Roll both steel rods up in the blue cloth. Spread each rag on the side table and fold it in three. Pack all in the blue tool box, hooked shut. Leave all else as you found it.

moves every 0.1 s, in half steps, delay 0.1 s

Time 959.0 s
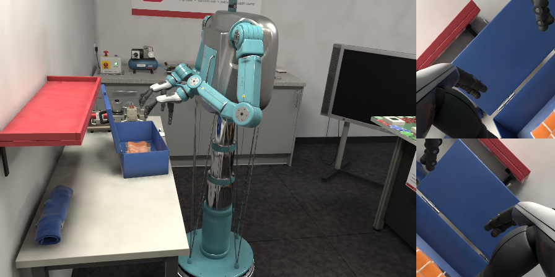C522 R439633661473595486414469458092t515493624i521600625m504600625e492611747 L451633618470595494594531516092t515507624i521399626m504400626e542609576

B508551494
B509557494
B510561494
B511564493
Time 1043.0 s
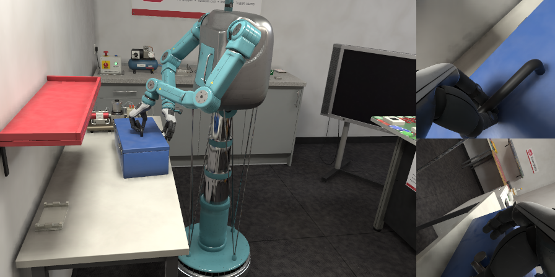C522 R455671663472590467539479410080t515499625i522594626m504594625e449593760 L428656644517598505595482527000t515458623i521450624m505454623e502604604

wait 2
R501498498
R502496496
R501496494
R501494492
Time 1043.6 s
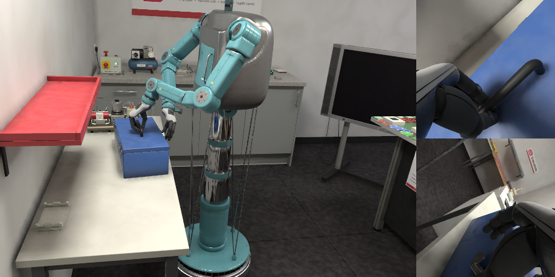C522 R455670662472590467539479410080t515499625i522594626m504594625e449593760 L428656644517598505595482527000t515458623i521450624m505454623e502604604

R501492492
R503492493
R503492493499498497500
R503490493t500501500
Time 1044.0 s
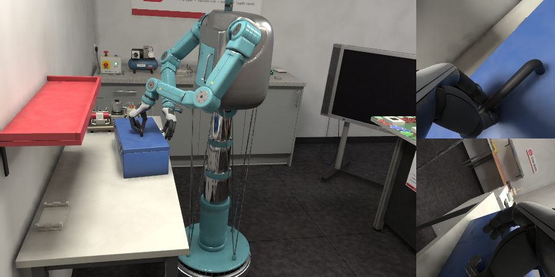C522 R455669661472590467539479410081t515498624i522594626m504594625e449593759 L428656644517598505595482527000t515458623i521450624m505454623e502604604

R501490492
R501490492t500503500
R502490495
R502490495
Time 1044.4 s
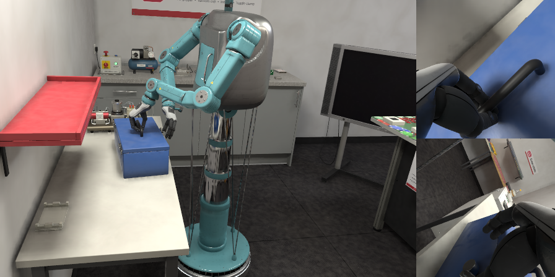C522 R456667660473590467540479411082t515497624i522594626m504594625e447592758 L428656644517598505595482527000t515458623i521450624m505454623e502604604

R500490496t500503500
R500490496
R501490494t500502501
R502490495
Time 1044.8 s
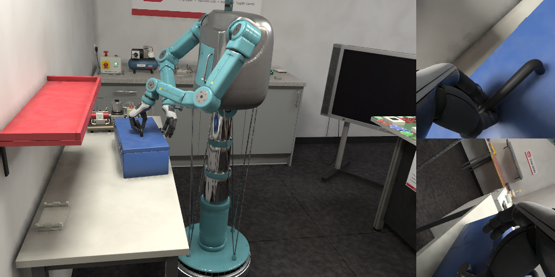C522 R456665659473590466540479411079t515500624i522594626m504594625e446591758 L428656644517598505595482527000t515458623i521450624m505454623e502604604

R503490493
R501490492
R501490492
R501492492e492494492
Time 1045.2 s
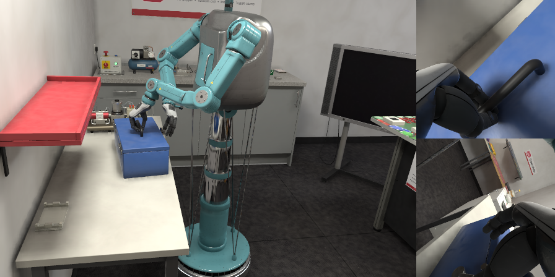C522 R457662657473590467539479411080t515499625i522594626m504594625e446591757 L428656644517598505595482527000t515458623i521450624m505454623e502604604

R504492491e493496490
R504492491e495498491
R504494491e497500492
R501494492t499503500e497500492
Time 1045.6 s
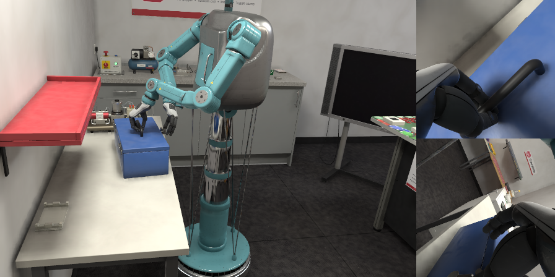C522 R457661655473590467540479411080t515499625i522594626m504594625e444590756 L428656644517598505595482527000t515458623i521450624m505454623e502604604

R501494492e498500495 Le493494495
R501496494e498500495
R502498495t500504500e498500495
R502498496
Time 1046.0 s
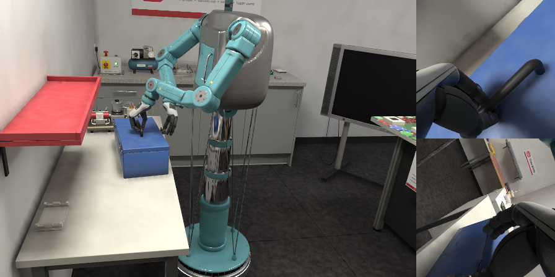C522 R458660654473590467539479411082t515497624i522594626m504594625e444590754 L428656644517598505595482527000t515458623i521450624m505454623e502604604

hold
Rt500506500
Rt500507500
hold
Rt499507501
R503498493
hold
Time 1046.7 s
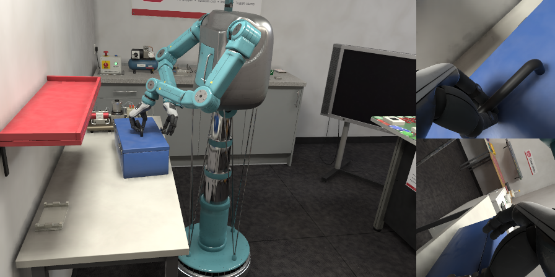C522 R458660654473590467539479411081t515498624i522594626m504594625e444590754 L428656644517598505595482527000t515458623i521450624m505454623e502604603

R501498492
R501498492t500509501
R501498492t500510501
R501500498500500500500t500511501
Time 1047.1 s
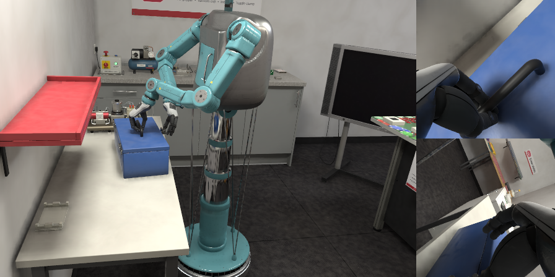C522 R458660654473591467539479410083t515496624i522594626m504594625e444590754 L428656644517598505595482527000t515458623i521450624m505454623e502604603

Rt500512501
hold
Rt500511501
Rt500511502
Rt500512502
Rt500511502i499501500m500502500
R501498503t500505502i499507500m500507500
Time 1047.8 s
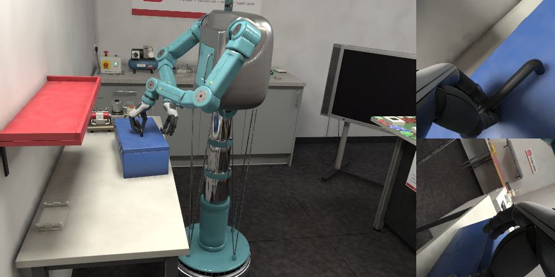C522 R458660654473591468539479410081t515498624i522594626m504594625e444590754 L428656644517598505595482527000t515458623i521450624m505454623e502604603

R502498514t500498501i500508499m500512500
R506496527498502499500t501495500i500507499
R508496541499506497500t501492499i500506499
R513492550500512491500t501492498
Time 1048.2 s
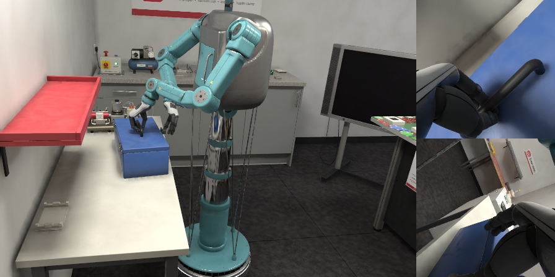C522 R458660657473591467539479410091t515497625i521602625m504605625e445590757 L428656644517598505595482527000t515458623i521450624m505454623e502604603

R517486551501518487500t500494498
R519482550502522486500t500496499
R519480550502522486500
R517482547500524485500
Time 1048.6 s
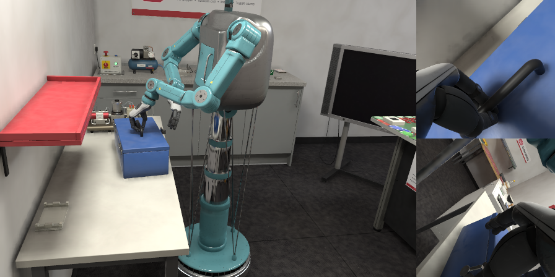C522 R462657668477593471526477406096t515489623i521604625m504606625e451590769 L428656644517598505595482527000t515458623i521450624m505454623e502604603

R513482545499524487500
R513482545499524488500
R514480543499524488500
R512480542499524488500
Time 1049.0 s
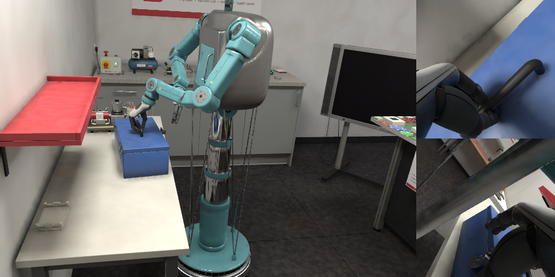C522 R466653678482595474507475403096t515488623i521604625m504606625e459589781 L428656644517598505595482527000t515458623i521450624m505454623e502604603

R510480542498524490500 Li498519491
R511480540498526490500
R511480540499526488500
R507480538499524488500
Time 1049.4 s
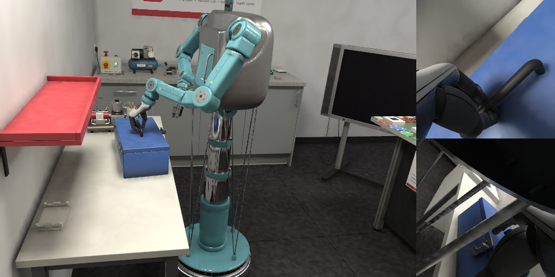C522 R468648687485596476487474404096t515488623i521604625m504606625e468586790 L428656644517598505595482527000t515458623i521450625m505454623e502604604

R506480536499524488500 Li498520490
R504482530500522491500
R505484524499518493500
R504488517498512495500
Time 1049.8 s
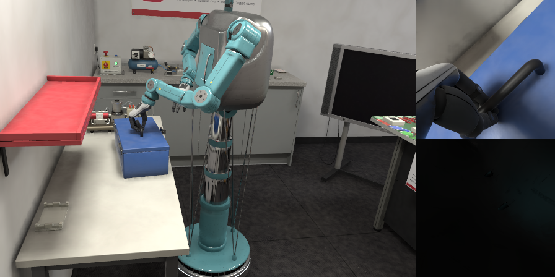C522 R470644694489597477469475408096t515488623i521604625m504606625e474582797 L427656644517598505595482527000t515458623i521450625m505454623e502604604

R501492512500508496500e499488508
hold
R499500502
hold
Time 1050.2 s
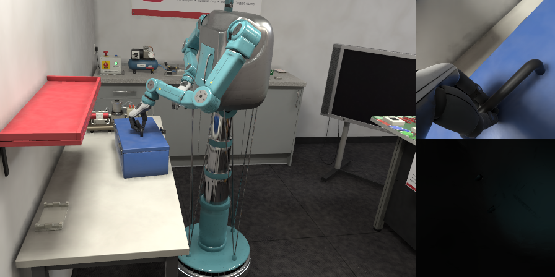C522 R470642697490597477462475411096t515488623i521604625m504606625e475579799 L427656644517598505595482527000t515458623i521450625m505454623e502604604

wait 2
L498498499
L498496499
L498494499
L496492498
L496490498
L495486498
L495486498
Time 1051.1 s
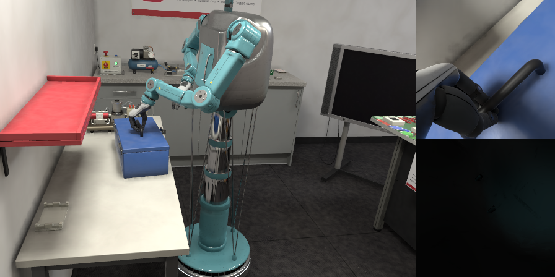C522 R470642697490597477462475411096t515488623i521604625m504606625e475579799 L427656643518598505595482527000t515459623i521450625m505454622e502604604

L500500500500500500500
hold
hold
hold
hold
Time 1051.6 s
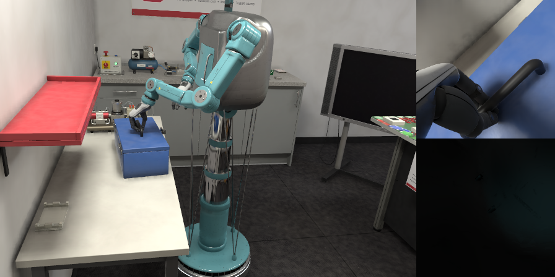C522 R470642697490597477462475411096t515488623i521604625m504606625e475579799 L428656643518598505594481527000t515458623i521450625m505454622e501604604

hold
R498500504 L498496499t502477489i498518491
R497502507500502500500 L498494499t500489496i499508497m500502499
R493502512 L498492499t500501500i501500500m500499500
R491502516503502499500 L496488498i501499500
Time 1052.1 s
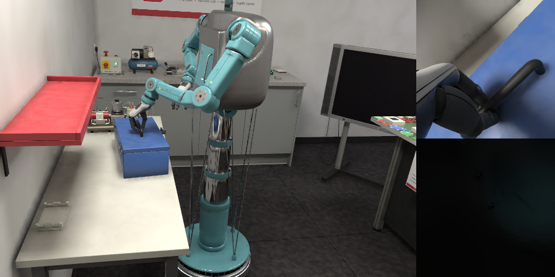C522 R470643698490597477461475411096t515488623i521604625m504606625e475579799 L427656643518598505594481527000t515459623i521449625m505454623e501604604

R489502519503504499500 L496484498501500503500t500501500i500499500m500498500
R489502519 L496482500t499501499i499499499m500498499
R490504522500504500500 L494472499t500501499i499498499m500497499
R490504522501506498500 L491462500t499509500i500486500m500486501
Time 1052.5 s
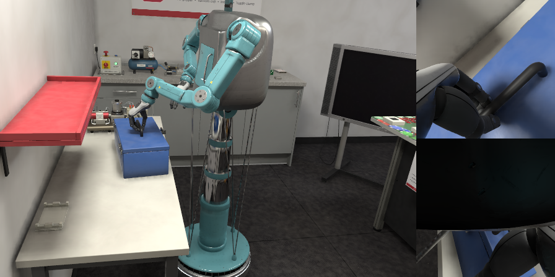C522 R468643702490597479459476412096t515488623i521604625m504606625e475575801 L427654643517598505595482527003t515464624i522445626m506447625e501604603

R488504521 L489450500t500516500i500483499m499480500
R488504521502504501500 L495446496t500522499i499479498m499477498
R488504521502504501500 L508452486499502502500t500520500i499483499m499483499
R488504521503504499500 L523456473498504504500t500517500i500484500m499484500
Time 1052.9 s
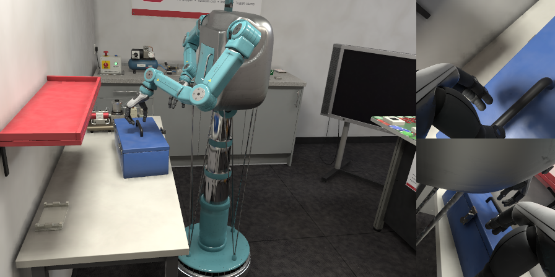C522 R465644707490597480456477413096t515488623i521604625m504606625e475572803 L425643643516599505595483527043t515483624i521425624m505425624e499602602

R489504519501504498500 L542462459498504505500t500515500i500485501m499484501
R489504519501504498500 L555466450498504505500t500514501i500486501m500482501
R488504521502504501500 L562474444498504505500t500516499i500483500m500482500e555494435
R488502521502504501500 L563482442498504505500t500512499i500486499m500486500
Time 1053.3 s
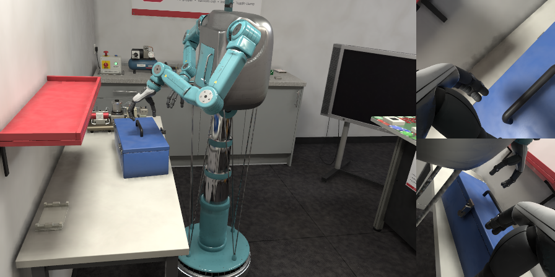C522 R463645711490598481453479414096t515488623i521604625m504606625e475568805 L434635634512599504596488524082t515502625i521406626m504405625e505602593

R488502521501504498500 L557492444498502504500
R488504521501504498500 L552498446498502504500
R488504521503506499500 L549500447
R488504521 L550502446499502502500
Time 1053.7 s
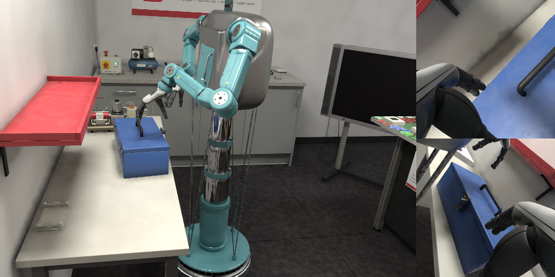C522 R460645716490598482451480415096t515488623i521604625m504606625e475564806 L446633622508600502597492522096t515512623i521395624m504394625e519600580

R488504521500504500500 L550502446500502504500
R488504521500504500500 L550502446500502504500
R488502521503504499500 L552504446498502504500
R488502521503504499500 L551504444498502504500
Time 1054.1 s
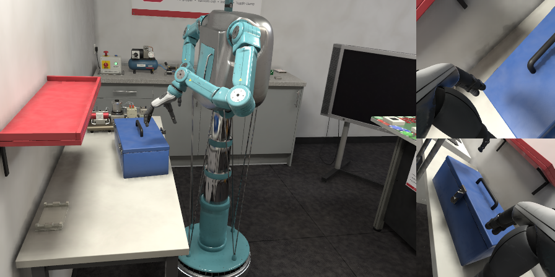C522 R458646720490598483448480417096t515488623i521604625m504606625e475561807 L457634610505600502598495521096t515512623i521395624m504394625e534594570

R488504521503504499500 L549504443
R488504521500504500500 L550506441498502504500e561424455
R488504521500504500500 L552510442498502504500
R488504521503504499500 L551510444500502504500
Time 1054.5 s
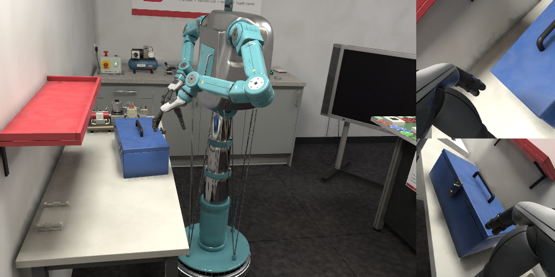C522 R455647725490598484446481418096t515488623i521604625m504606625e475558808 L467635598502600500598498519096t515512623i521395624m504394625e548581561

R490502517503504499500 L543510451
R492502514500504500500 L534508458499502502500
R493502510 L524506469
R497502507 L517504481
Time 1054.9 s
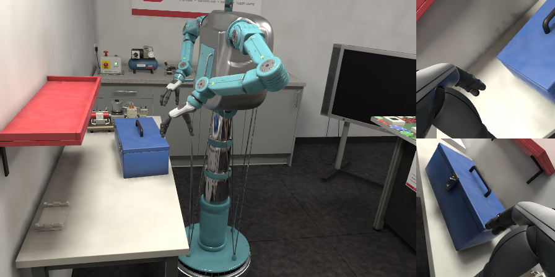C522 R454647728490598485443482420096t515488623i521604625m504606625e474555808 L476637588500600500598500518096t515512623i521395624m504394625e557564555

L508504491500500500500
hold
hold
hold
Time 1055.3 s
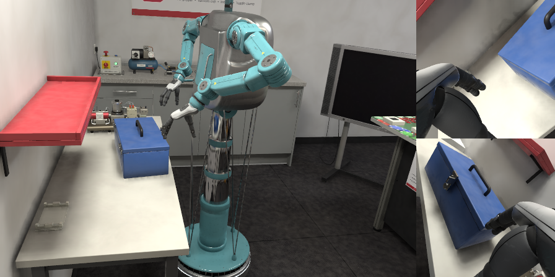C522 R453648729490598485443482420096t515488623i521604625m504606625e474555809 L477637586500600500598500518096t515512623i521395624m504394625e558559554

hold
hold
hold
hold
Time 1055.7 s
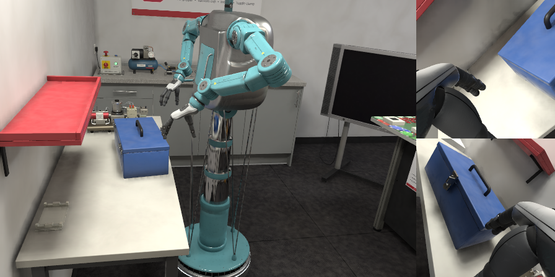C522 R453648729490598485443482420096t515488623i521604625m504606625e474555809 L477637587500600500598500518096t515512623i521395624m504394625e558560554

hold
hold
hold
hold
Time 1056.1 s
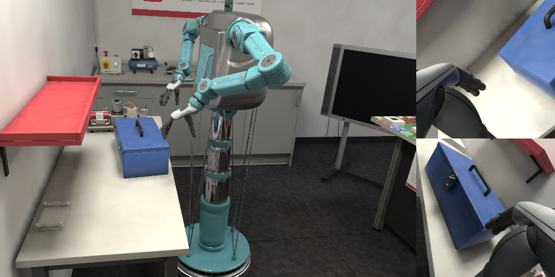C522 R453647729490598485443482420096t515488623i521604625m504606625e474555809 L477637587500600500598500518096t515512623i521395624m504394625e558560554

done
